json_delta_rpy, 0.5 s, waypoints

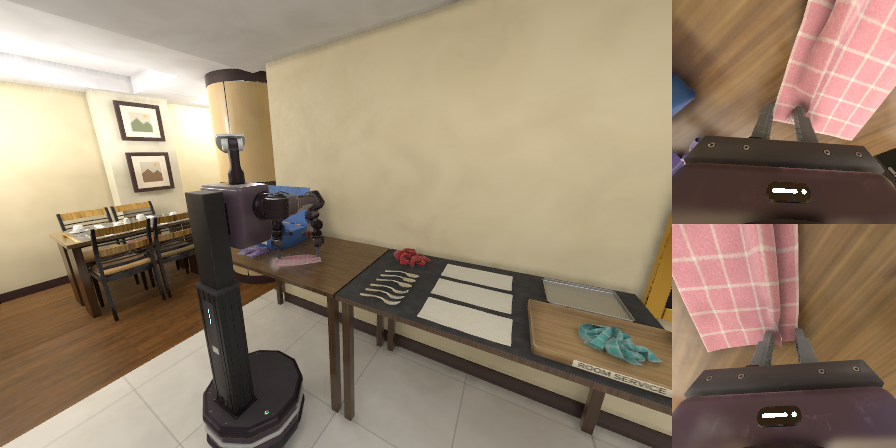R 583 -24 18, 0 0 -100, 76 65 0, 30. L 430 181 19, 0 0 -100, -64 -77 0, 30. Base. Camera -658 -1016 656, 80 54 -26, 55 -83 -3

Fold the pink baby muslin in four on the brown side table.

{"right": {"position": {"x": 8.2, "y": 6.8, "z": 26.4}, "rotation": {"roll": 2.9, "pitch": -3.3, "yaw": -0.3}}, "left": {"position": {"x": 8.0, "y": 6.7, "z": 26.1}, "rotation": {"roll": 2.5, "pitch": -2.9, "yaw": -0.1}}, "base": {"forward": 0.0, "left": 0.2, "turn_left": 0.0}}
